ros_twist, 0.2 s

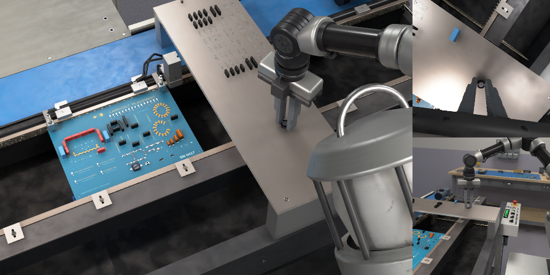R 543 -96 265, 2 -3 -100, -91 -42 0, 19. Camera -241 442 1441, 55 -24 -80, -42 -91 -1

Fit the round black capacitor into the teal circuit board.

twist: {linear: {x: 0.000, y: 0.000, z: 0.000}, angular: {x: 0.00, y: 0.00, z: 0.00}}
gripper: {position: 0.012}
